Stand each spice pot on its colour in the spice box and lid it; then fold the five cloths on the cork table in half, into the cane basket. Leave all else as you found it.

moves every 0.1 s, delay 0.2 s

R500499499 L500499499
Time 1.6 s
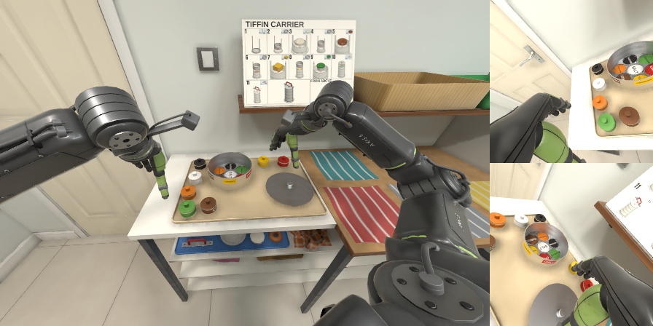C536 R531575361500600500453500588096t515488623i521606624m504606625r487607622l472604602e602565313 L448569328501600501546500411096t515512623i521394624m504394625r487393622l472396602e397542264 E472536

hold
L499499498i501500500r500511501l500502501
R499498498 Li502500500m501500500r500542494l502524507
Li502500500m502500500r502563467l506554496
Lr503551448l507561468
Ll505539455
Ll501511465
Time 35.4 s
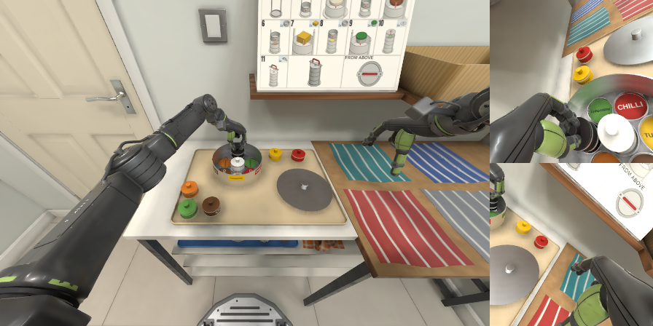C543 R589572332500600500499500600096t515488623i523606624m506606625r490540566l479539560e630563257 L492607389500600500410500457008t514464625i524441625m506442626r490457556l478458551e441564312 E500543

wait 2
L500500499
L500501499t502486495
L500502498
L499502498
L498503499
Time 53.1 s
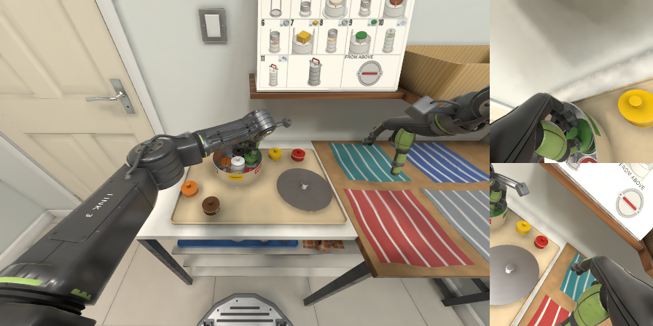C543 R589571332500600500499500600096t515488623i523606624m506606625r490540566l479539560e630563257 L506609382500600500538500407019t515471625i523437625m506437626r490457556l478459551e453560312 E500543

Lm500499500r500501504l500500504
Ll500500502
Lr500500502l500500502
hold
Lr500500502
Lr500500502l500500501
Lr500500502
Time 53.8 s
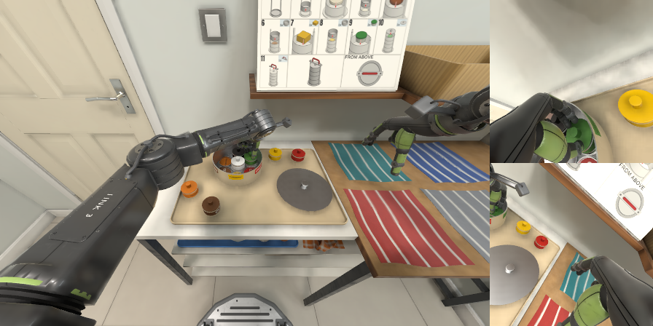C543 R589571332500600500499500600096t515488623i523606624m506606625r490540566l479539560e630563257 L506609382500600500538501407027t515474625i524432626m506432626r490460565l478460558e453560312 E500543

Ll501500501
L499494499m500499500r500500501
L499485499
L499480499t500501500l500501501
L498479498t500500499
L495482495499501500500t500501500i500499500
L490487493500504500500
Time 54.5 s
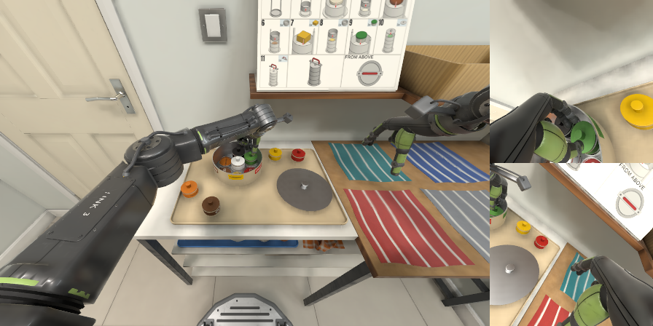C543 R589571332500600500499500600096t515488623i523606624m506606625r490540566l479539560e630563257 L506603382500600501538501407028t515475625i524432626m506431626r490460566l479461559e453557312 E500543

L485493489500507500500t500501500m500499500
L480497486500508499500
L478499484500508499500
L477499483499509500500e465498497
L477498482499510500500t500501500i500499500e465497495
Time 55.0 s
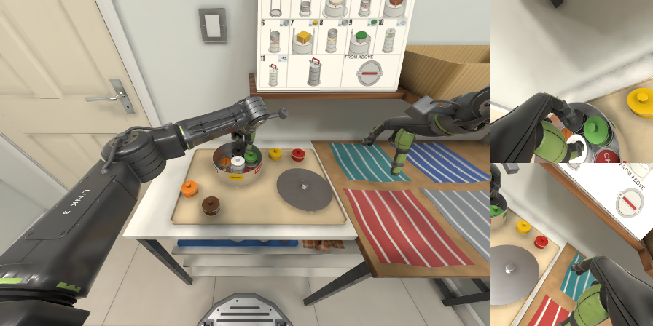C543 R589571332500600500499500600096t515488623i523606624m506606625r490540566l479539560e630563257 L498598376500600501526501404030t515476624i524431626m506431626r490460566l478461560e437556312 E500543

L476498482500510500500
L474499482500510500500m500499500
L473499481499511500500
L473499480499511500500t500501500i500499500
L474499481499511500500
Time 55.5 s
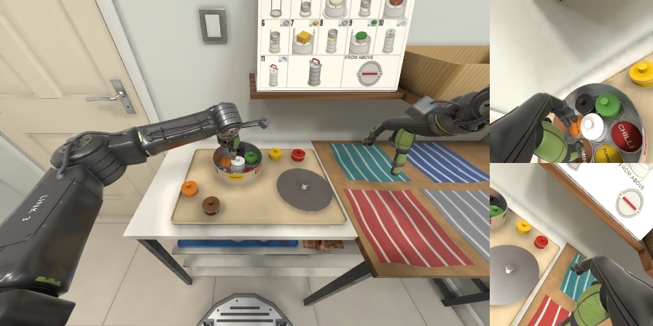C543 R589571332500600500499500600096t515488623i523606624m506606625r490540566l479539560e630563257 L486598367500600501509501400031t515476624i524430626m506430626r490460566l478461560e417557307 E500543

L474498481499511500500
L474498480499510499500m500499500
L474499481500510499500t500501500
L474499482500510500500
L475499482500510500500i500499500
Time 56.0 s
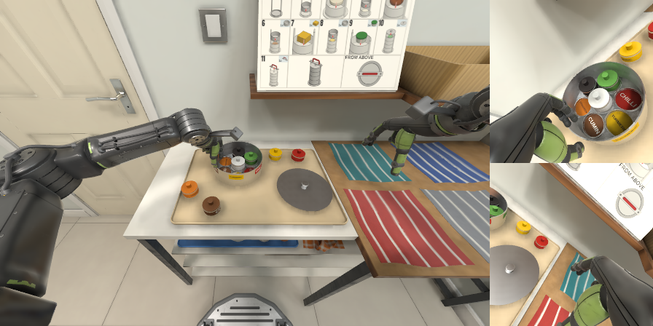C543 R589571332500600500499500600096t515488623i523606624m506606625r490540566l479539560e630563257 L472598357500600500489500401033t515477624i524429626m506429626r490460566l478461560e398558297 E500543

L476499482499510500500
L477499483499510500500e477497477
L478498484500509500500e479497477
L479498485500508499500e481499477
L481499486499508499500m500499500e484499479
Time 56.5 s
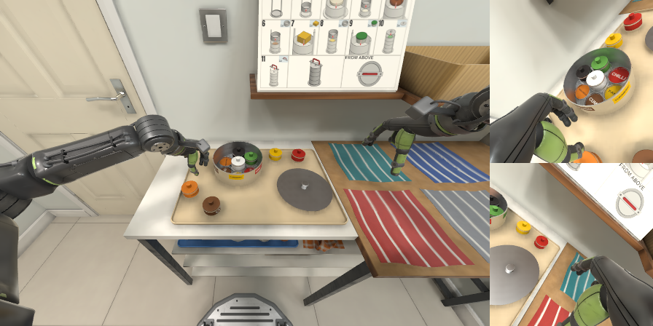C543 R589572332500600500499500600096t515488623i523606624m506606625r490540566l479539560e630563257 L459598347500600500470500405034t515478624i524428626m506429626r490460566l478461560e384558284 E500543

L483502488499507500500t500501500
L487506490500505500500
L492510493500503500500
L496514497
L499512499
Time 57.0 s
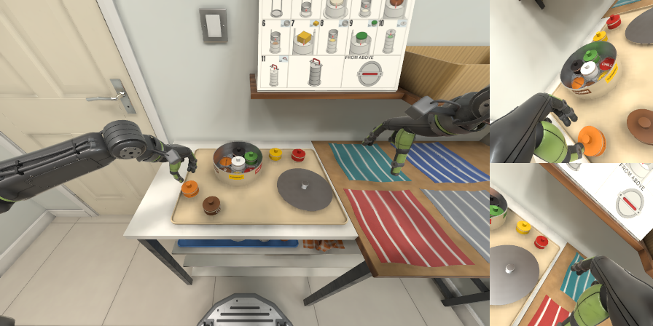C543 R589571332500600500499500600096t515488623i523606624m506606625r490540566l479539560e630563257 L451599341500600500459500409035t514478624i524428626m506428626r490460566l478461560e378558275 E500543

L499506499
hold
L500499499
hold
hold
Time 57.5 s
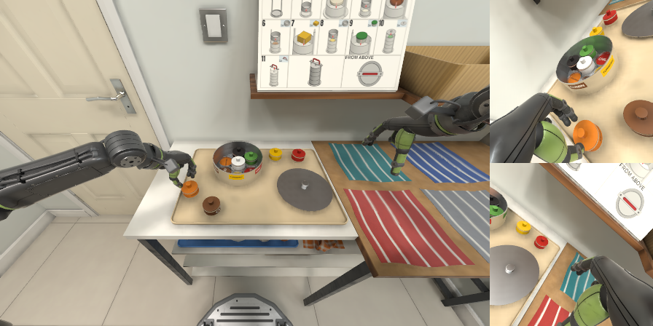C543 R589571332500600500499500600096t515488623i523606624m506606625r490540566l479539560e630563257 L450604341500600500458500409035t514478624i524428626m506428626r490460566l478461560e377560274 E500543

hold
L500501499
L500504499
L501505499
L501505499
L500505499
L500505499
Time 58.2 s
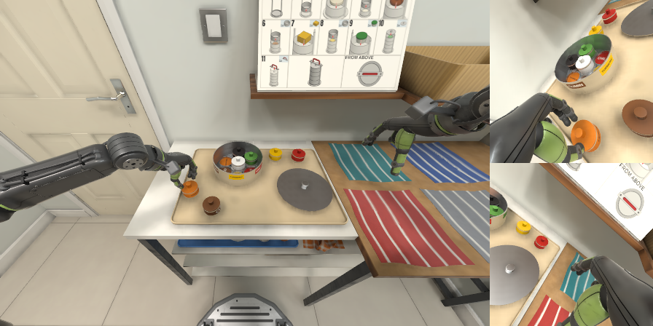C543 R589571332500600500499500600096t515488623i523606624m506606625r490540566l479539560e630563257 L451606341500600500458500409035t514478624i524428626m506428626r490460566l478461560e378561274 E500543

L500505499
L500505499
L499505499
L499504499
hold
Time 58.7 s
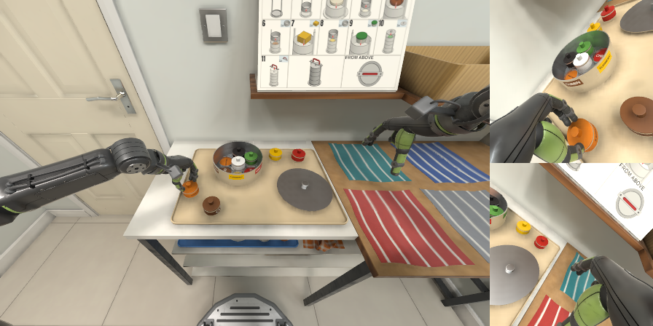C543 R589571332500600500499500600096t515488623i523606624m506606625r490540566l479539560e630563257 L451609341500600500458500409035t514478624i524428626m506428626r490460566l478461560e378562274 E500543

L500500499
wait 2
Lt501495500i500506500m500506500
hold
Lt500495500i500506500m500506500
Lt500496500i500506500m500506500
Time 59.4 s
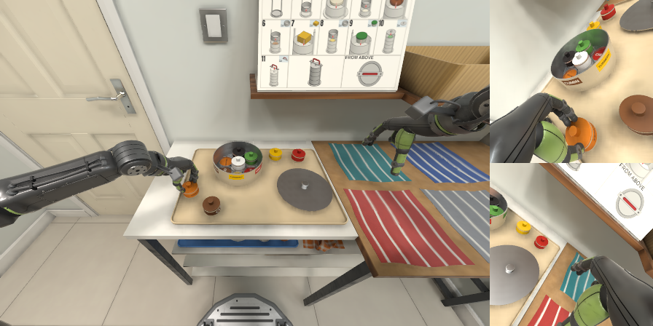C543 R589571332500600500499500600096t515488623i523606624m506606625r490540566l479539560e630563257 L451610341500600500458500409030t515476624i524431626m506431626r490460566l478461560e378562274 E500543

Lt500496500i500506500m500506500
Lt500496500i500506500m500506500
Lt500496500i500506500m500506500
Lt500496500i500506499m500506499
Lt500495500i500507499m500506499
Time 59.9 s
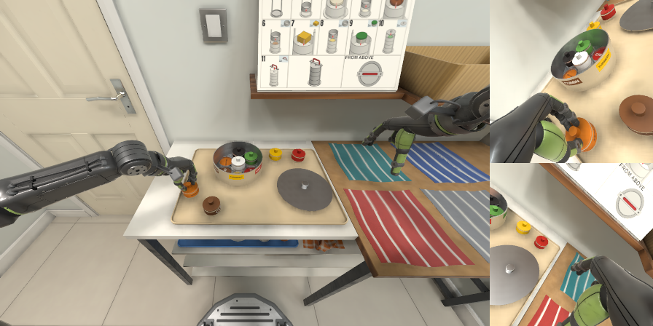C543 R589571332500600500499500600096t515488623i523606624m506606625r490540566l479539560e630563257 L451610341500600500458500409015t515470624i524440626m506440626r490460566l478461560e378562274 E500543

Lt500498499i500502499m500502499
Lt501492498i499503499m500503499r500500499l501500499
Lt501487496i498505498m500505497r500500497l501500497
Lt501486496i498506498m500506497
Lt501486496i498508498m500507497r500500497l501500497
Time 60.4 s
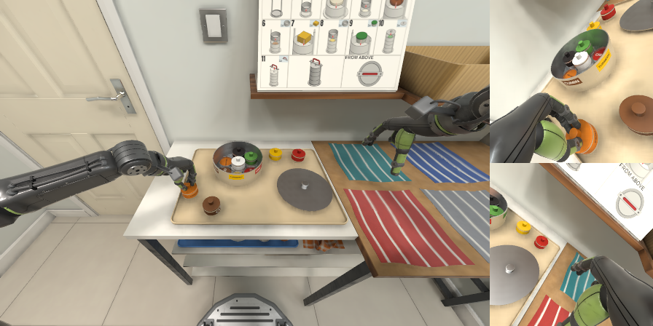C543 R589571332500600500499500600096t515488623i523606624m506606625r490540566l479539560e630563257 L451610341500600500458500409010t515468625i524444626m506443626r490460565l479461559e378562274 E500543

Lr500500497l501499497
hold
Li499507497m499507497r500500497l500500498
L499498499r500499497l500500498
L499491499
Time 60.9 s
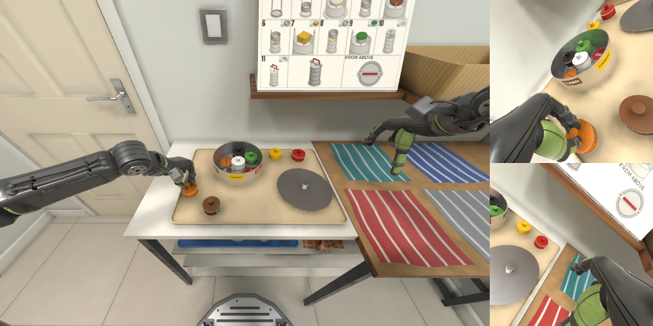C543 R589571332500600500499500600096t515488623i523606624m506606625r490540566l479539560e630563257 L451610341500600500458500409009t515468624i524444626m507444626r490460561l479460555e378562274 E500543

L500483500
L500479500r500499498l500499499
L500479499
L500478499
L500478499r499499499l500499499
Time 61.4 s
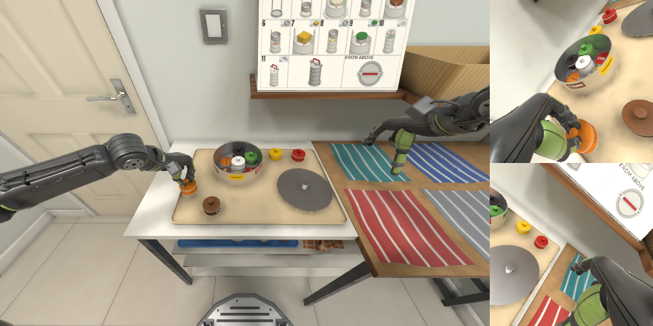C543 R589571332500600500499500600096t515488623i523606624m506606625r490540566l479539560e630563257 L451603341500600500458500409009t515468624i524444625m506444626r490459558l479460552e378560275 E500543

L500477500
L500477501e501489503
L503480504500501500500
L506485509500502500500
L510492515500503500500
